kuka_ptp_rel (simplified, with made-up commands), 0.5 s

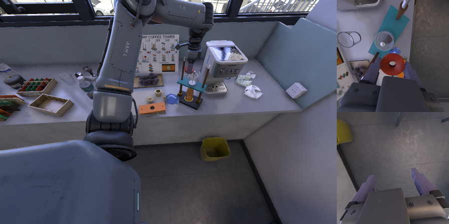R joints 17 0 3 83 -5 -100 3, 530 -255 947, 0 0 -100, 0 -100 0, 94. L joints -21 132 -12 77 -62 46 74, 403 665 1301, -1 0 -100, -32 -95 0, 59. Torso joints 595. Base. Head 81 55. Camera 172 71 1717, 9 57 -82, 99 -16 0

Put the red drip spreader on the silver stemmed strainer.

R: PTP_REL {A1 0.04, A2 -0.03, A3 -0.04, A4 -0.07, A5 0.01, A6 0.04, A7 0.03}
L: PTP_REL {A1 -14.48, A2 2.25, A3 4.46, A4 -13.62, A5 3.43, A6 6.81, A7 1.41}
L: GRIP(54.9)
